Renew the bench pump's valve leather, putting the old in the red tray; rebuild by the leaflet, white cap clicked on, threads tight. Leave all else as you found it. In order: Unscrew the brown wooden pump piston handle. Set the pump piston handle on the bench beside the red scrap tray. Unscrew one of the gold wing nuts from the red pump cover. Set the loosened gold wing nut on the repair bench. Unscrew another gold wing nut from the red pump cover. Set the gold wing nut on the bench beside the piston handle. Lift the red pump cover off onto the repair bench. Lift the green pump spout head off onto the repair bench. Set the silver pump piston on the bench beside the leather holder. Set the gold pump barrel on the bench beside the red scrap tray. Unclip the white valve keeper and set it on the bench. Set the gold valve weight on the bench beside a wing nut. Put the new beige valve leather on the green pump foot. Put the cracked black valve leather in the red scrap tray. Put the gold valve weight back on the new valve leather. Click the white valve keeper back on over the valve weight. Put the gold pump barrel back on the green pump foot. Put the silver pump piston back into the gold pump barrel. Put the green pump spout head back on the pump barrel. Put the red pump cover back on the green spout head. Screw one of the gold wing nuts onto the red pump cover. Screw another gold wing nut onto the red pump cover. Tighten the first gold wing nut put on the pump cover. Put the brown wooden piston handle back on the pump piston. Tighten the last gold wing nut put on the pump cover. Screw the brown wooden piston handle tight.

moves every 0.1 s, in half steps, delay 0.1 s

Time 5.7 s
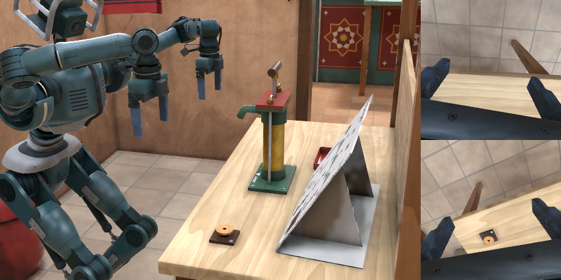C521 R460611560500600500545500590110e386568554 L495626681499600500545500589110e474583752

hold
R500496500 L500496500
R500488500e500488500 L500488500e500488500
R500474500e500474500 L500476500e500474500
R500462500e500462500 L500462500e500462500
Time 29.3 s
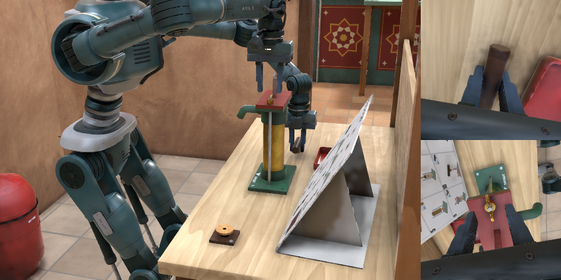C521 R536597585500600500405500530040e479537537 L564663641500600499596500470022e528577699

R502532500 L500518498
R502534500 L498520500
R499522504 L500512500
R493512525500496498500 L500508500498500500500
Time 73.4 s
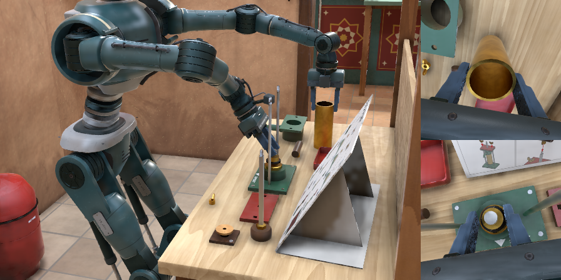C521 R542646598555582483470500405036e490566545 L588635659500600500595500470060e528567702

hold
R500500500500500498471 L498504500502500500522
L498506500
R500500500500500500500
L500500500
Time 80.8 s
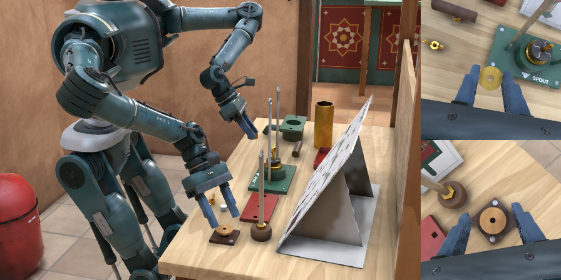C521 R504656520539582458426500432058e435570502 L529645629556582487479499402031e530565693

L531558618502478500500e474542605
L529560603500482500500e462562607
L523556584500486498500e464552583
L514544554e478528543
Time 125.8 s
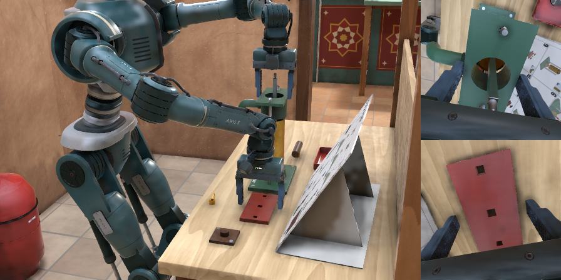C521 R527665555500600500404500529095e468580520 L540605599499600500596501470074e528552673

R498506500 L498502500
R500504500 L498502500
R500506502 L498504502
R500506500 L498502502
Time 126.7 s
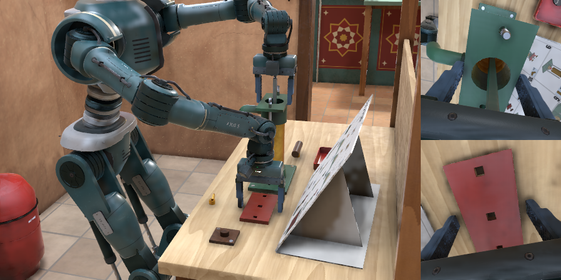C521 R527667555500600500404500529095e468581520 L540609599499600500596501471074e528553673

L498504500
R500500500500500500500 L500508502
R500500500
L500504502
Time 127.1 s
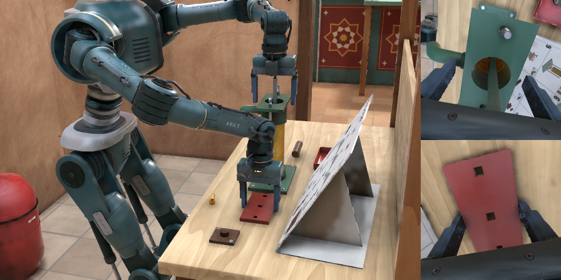C521 R527667555500600500405500530074e468581520 L540609599500600500596500470094e528553673

L500492502
L500480500
L500482500
hold
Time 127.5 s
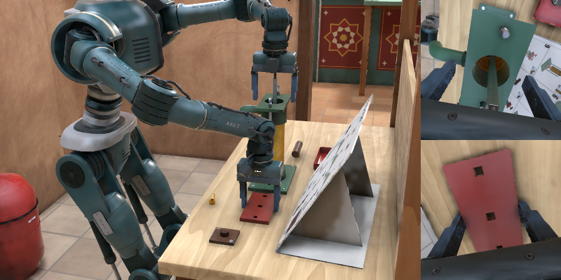C521 R527667555500600500405500530074e468581520 L540607599499600500596501470094e528553673

hold
L500500500
hold
hold
hold
L502502498
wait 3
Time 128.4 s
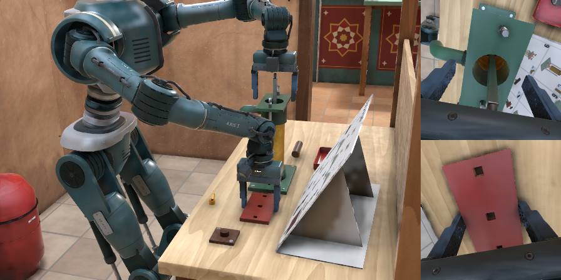C521 R527667555500600500405500530074e468581520 L540607599499600500596501470094e528552673

R500484500 L500484502500500500460
R500462500 L500466508500500500460
R502422502e493456484 L502444531500500500460
R501386504 L505434558500500500460
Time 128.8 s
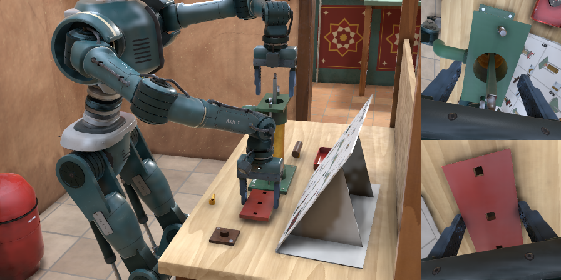C521 R527663555500600500405500530074e468580519 L540602600499600500595501470075e528551674

R503364505 L511444594
R501360506 L515468617e499486612
R502356509 L518496632e493498623
R504354513 L514522629e488516620
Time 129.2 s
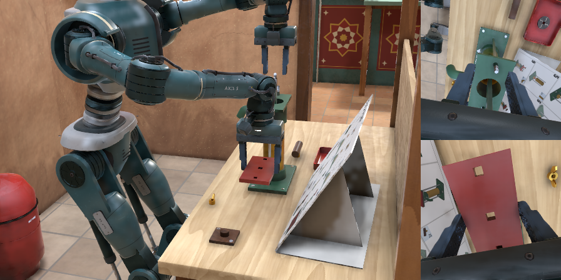C521 R527633556500600500404500530074e465565515 L543593624499600499596500470040e527546697

R505358517 L511558612e484532605
R506360522 L511586594
R507360528e513436519 L509610571502500498500
R512362535e519434528 L506622552
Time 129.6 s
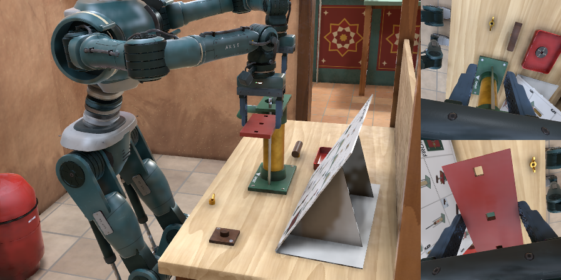C521 R528608559500600500405500530074e466556516 L545606642499600500596501470040e525552713

R515366548498500500500e531436542 L503630537
R521378563e537440554 L503632529
R528404587e548448570 L503632519
R533434606e555458584 L502630513
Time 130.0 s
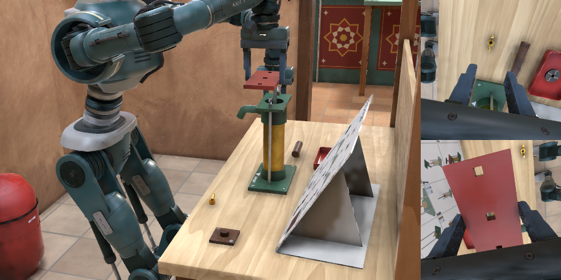C521 R532582570500600499405500530074e472543524 L546633650500600500596500471040e523563719

R537466617e556476590 L501616506
R537488617e552488591 L501596506
R530518591e540504571 L500564502
R519540561e525516541 L500540500
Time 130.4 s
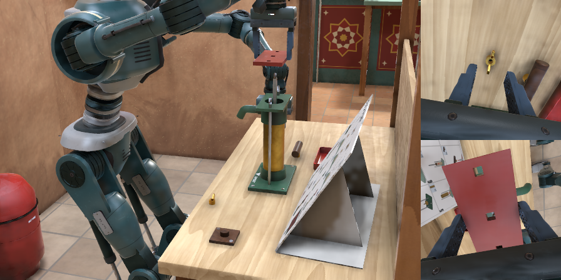C521 R539577594500600499404500530074e484538543 L546656651500600500596500471040e523574718

R509544528e514520515 L498518498
R503532507e504516499 L500504500500502500500
R500514500e501508496
Re498502498
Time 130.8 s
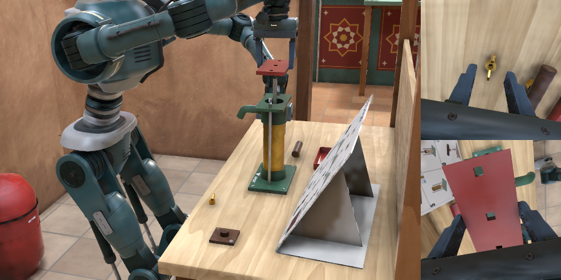C521 R541586599500600499405500530074e488541548 L546659651500600500595500470040e523576716

R498496500
hold
hold
R500500498
R500504498
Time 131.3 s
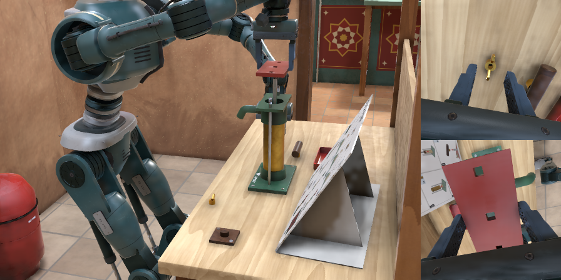C521 R541586599500600499405500530074e487542548 L546659651500600500595500470040e523576717

R498506498
R498506498
R500506500
R500506500
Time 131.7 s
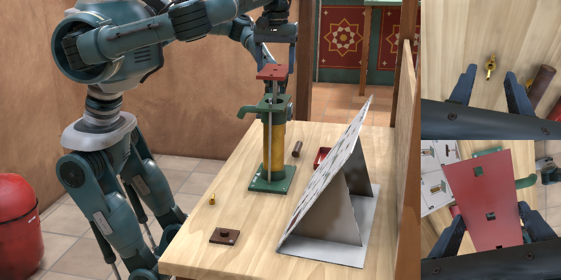C521 R541588599500600499405500530074e488543547 L546659651500600500595500470040e523576717

R500504500
R498504500
R498506500
R500506500
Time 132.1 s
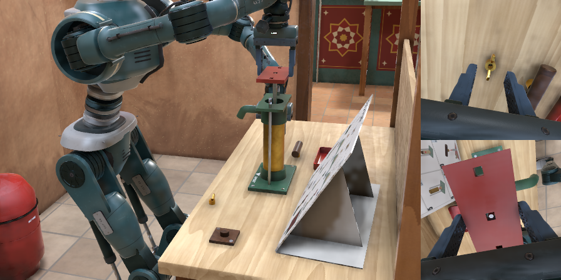C521 R541590599500600499405500530074e488544547 L546659651500600500595500470040e523576717

R500506500
R500504502
R498502502
hold
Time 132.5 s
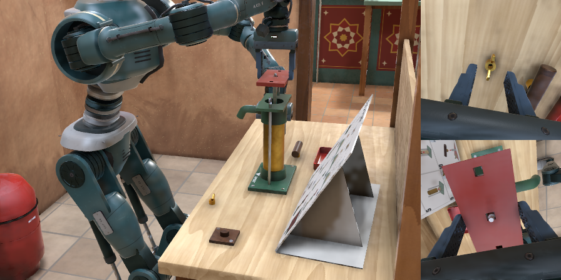C521 R541592599500600499405500530074e488545547 L546659651500600500595500470040e523576717

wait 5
R498494500
hold
hold
hold
R498496502 L498516500
R498502502 L498532500
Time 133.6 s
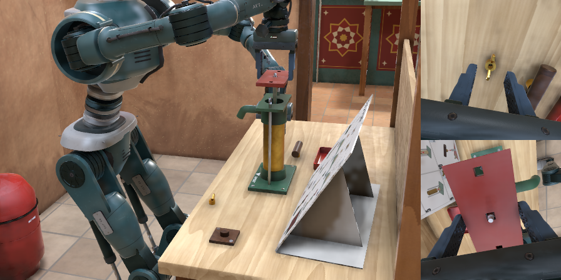C521 R541592599500600499405500530074e488545547 L546659651500600500595500470040e523577716

R498516502 L498536500
R498530500 L500528500
R498536500 L500520500
R500534500e499514494 L500512500
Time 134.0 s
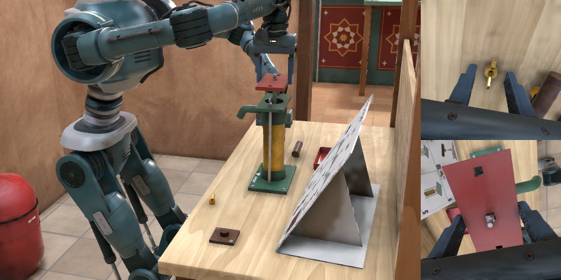C521 R541596599500600499405500530074e488547546 L546665651500600500595500470040e523579715

R500524500e500506498
R500514500e500506498 L498502502
R500508500e498502498
R498504500
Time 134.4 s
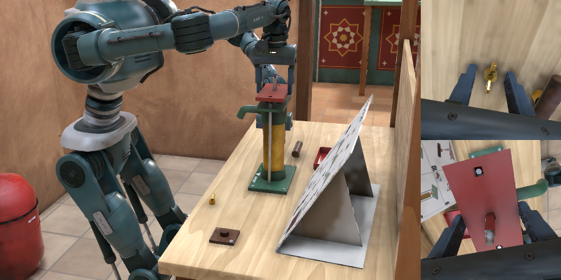C521 R541603599500600499405500530074e488550545 L546667651500600500595500470040e523580715

hold
hold
R500494500
hold
hold
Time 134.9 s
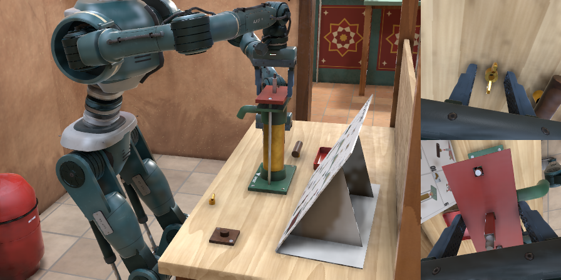C521 R541604599500600499405500530074e488550545 L546667651500600500595500470040e523580715

R500496502
R500498502
R500502500502502500500
R500504500
R500506500
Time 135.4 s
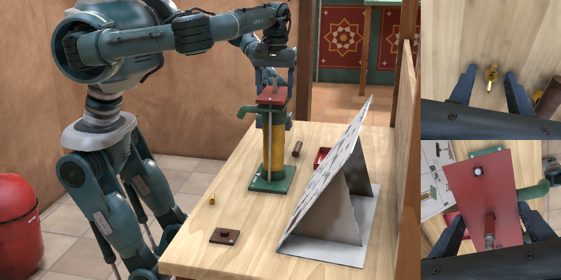C521 R541605599500600499405500530074e488550545 L546667651500600500595500470040e523580715

R500506500
R500506500
R498504500
R498502500
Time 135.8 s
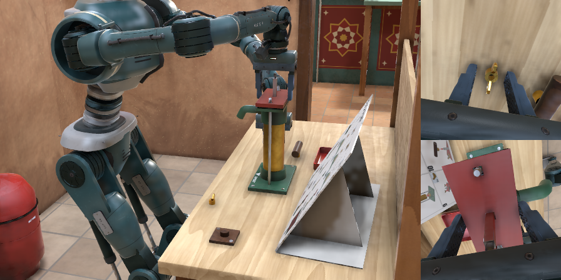C521 R541607599500600500405500530074e489551545 L546667651500600500595500470040e523580715

hold
hold
R500502500500500500520 L500500500500500498468
hold
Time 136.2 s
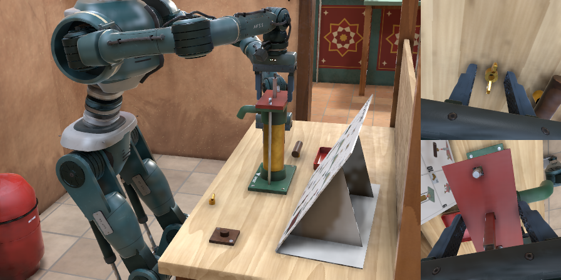C521 R541607599500600500405500531074e489552545 L546667651500600500595500470040e523580715

hold
hold
R498488500
R498472502
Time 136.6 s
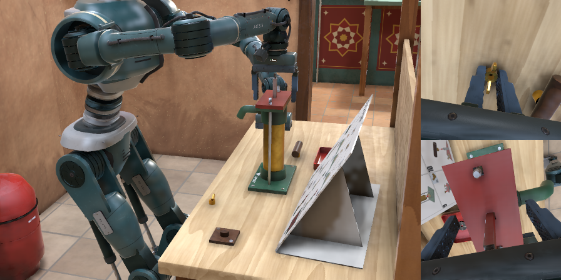C521 R541607599500600500405500530094e489552545 L546667651501600500595500470016e523580715

R500474500
hold
hold
hold
hold
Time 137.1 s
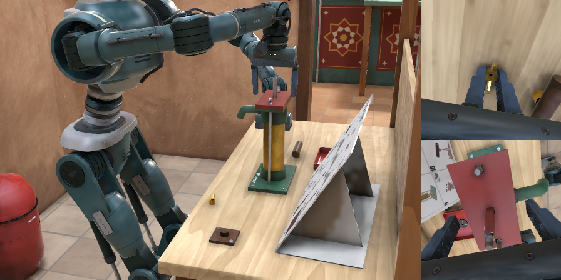C521 R541604599500600500405500531094e488550545 L546667651501600500595500470016e523580715

hold
R500502500
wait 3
R497488495500500500460 L500484500
R489474484500500500460 L500464500500494500500
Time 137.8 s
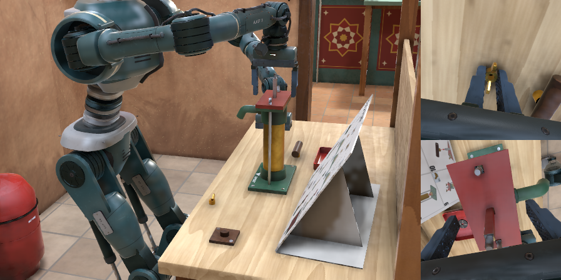C521 R541604599500600500405500531094e488550545 L546667651501600500595500470016e523580715

R471458460500500500460 L500432498498470500500
R451450436500500500460e455472435 L499408494498446502500e501460514
R437448415500500500465e438472417 L500394488500426502500e504454511
R428452405e425480413 L500394480500414502500e504458499
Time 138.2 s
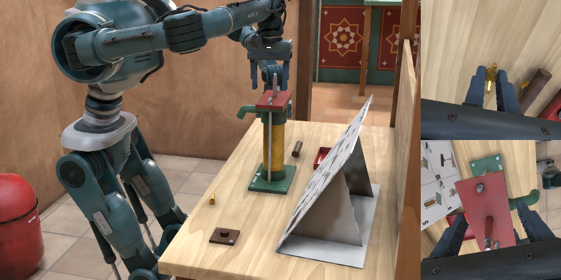C521 R535596592500600500405500531067e483547537 L546655651500600499599499489016e523575718

R423466402e417492413 L499402475500408500500e507464493
R419480401e410502416 L499408473500406500500e509464485
R419512411e410518424 L498414467500406502500e510466478
R426548429e420532438 L499420463500406502500e511468472
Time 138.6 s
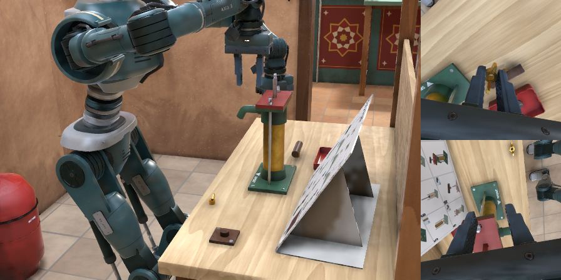C521 R520589571501600500405501531041e466544519 L546634646501600500586499551016e524567717

R436588451e434544451 L500424459500406502500e511468465
R448610474 L500424455500406500500e511466461
R458624494 L499426449500406500500e510464455
R469628504 L499426441498406500500e510462447
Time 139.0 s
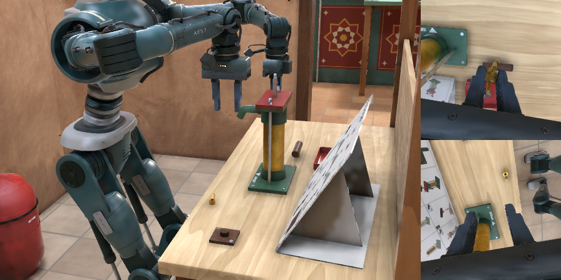C521 R506604560500600500405500530041e452553508 L546617638500600500536500593016e526560710

R475630512 L500424433498408500500
R477628514 L499426431500414500500
R477630514 L498438435500428502500
R479624512e511550508 L499458443500450500500
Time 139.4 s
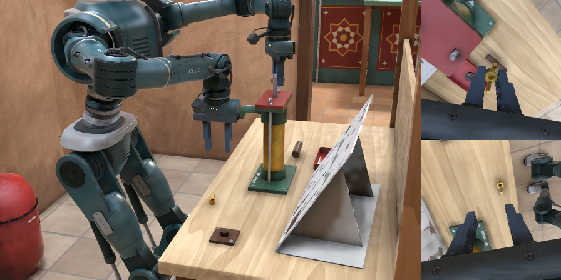C521 R500631562500600499405500530041e451564507 L546602625500600500471500596016e528552697

R483612513e511544508 L499484461498468500500
R488592510500498498500e509536508 L500506480498482500500
R493564505 L501512494500492500500
R496538501 L500504498500498500500
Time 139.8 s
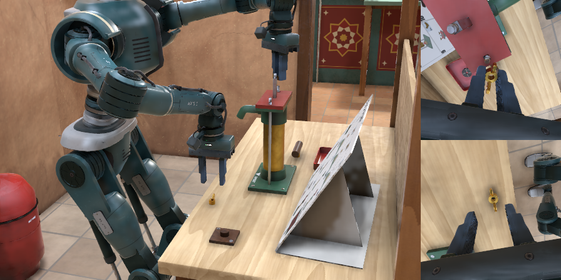C521 R497655565500600500405500530041e454574509 L546597616500600500447500585016e528549689

R498518500
L500500500
hold
hold
R500500500
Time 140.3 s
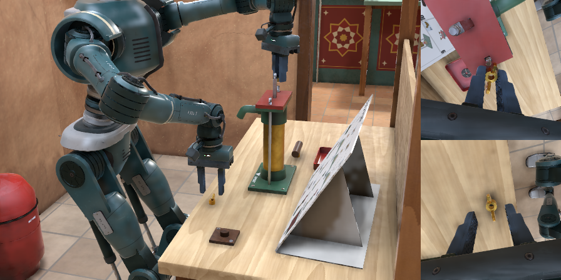C521 R496660565500600500404501530041e454576509 L546598616500600500446500584016e529549688

R500502500 L499502496
R500506500 L497504493
R500508500 L496506489
R500508500502500500500 L496506489
R500508502 L497506493
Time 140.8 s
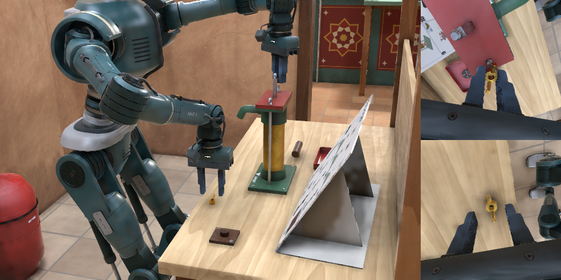C521 R496661565500600500404500530041e454577509 L545599614500600500446500584016e529550687

R500510500 L498506498
R500512500 L500508500
R500512500 L500510500
R500512500 L500510500
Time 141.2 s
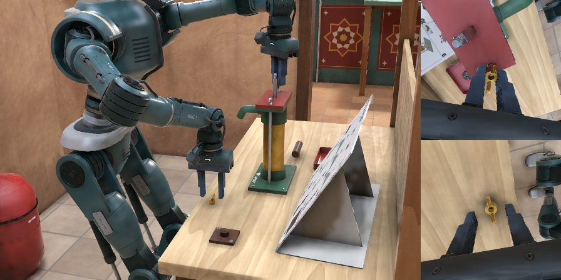C521 R496663565500600500404500530041e454578510 L545600614500600500446500584016e529551687

R500512500 L500510500
R500512500 L500508500
R500512500 L500508500
R500512500 L500510500
